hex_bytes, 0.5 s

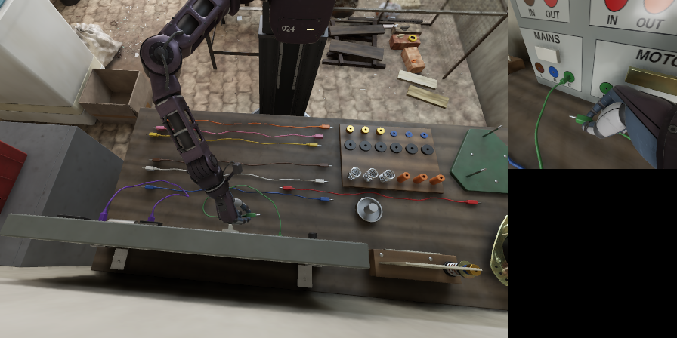R -37 690 125, 57 82 -2, -3 0 -100, 1, tips 12 29 105, 13 49 106, 5 37 56, -8 35 50, -18 34 46. Base. Camera 739, -2 93 36, 100 3 0

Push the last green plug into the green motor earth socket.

8877FF73083F8F298CFF18128477E580A7C17EA8018017F07F480A7ED7FC7FF7ED800800800
